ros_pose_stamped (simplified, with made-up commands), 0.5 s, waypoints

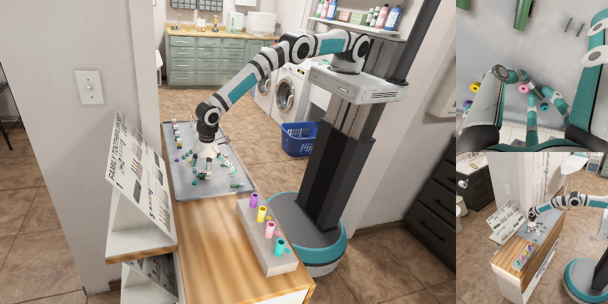R 755 135 19, 0 0 -100, 65 76 0, 40, tips 0 -28 147, 112 -36 129, 16 22 147, -16 23 147, -113 -37 129. Base. Camera 1023 910 632, -36 -77 -53, -93 37 9
pose: {position: {x: 0.7553, y: 0.1345, z: 0.0190}, orientation: {x: 0.349, y: 0.937, z: 0.000, w: 0.001}}
gripper: {position: 0.0395}
thumb: {thumb_x: 0.0000, thumb_y: -0.0279, thumb_z: 0.1465}
index: {index_x: 0.1123, index_y: -0.0364, index_z: 0.1293}
middle: {middle_x: 0.0159, middle_y: 0.0223, middle_z: 0.1468}
ring: {ring_x: -0.0164, ring_y: 0.0226, ring_z: 0.1467}
little: {little_x: -0.1127, little_y: -0.0368, little_z: 0.1289}
base: {forward: 0.0000, left: 0.0000, turn_left: 0.000}

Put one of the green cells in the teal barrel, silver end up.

pose: {position: {x: 0.7549, y: 0.1341, z: 0.0180}, orientation: {x: 0.349, y: 0.937, z: 0.000, w: 0.001}}
gripper: {position: 0.0285}
thumb: {thumb_x: 0.0000, thumb_y: -0.0220, thumb_z: 0.1465}
index: {index_x: 0.1124, index_y: -0.0364, index_z: 0.1292}
middle: {middle_x: 0.0129, middle_y: 0.0174, middle_z: 0.1468}
ring: {ring_x: -0.0134, ring_y: 0.0185, ring_z: 0.1467}
little: {little_x: -0.1126, little_y: -0.0371, little_z: 0.1290}
base: {forward: -0.0001, left: 0.0000, turn_left: 0.000}
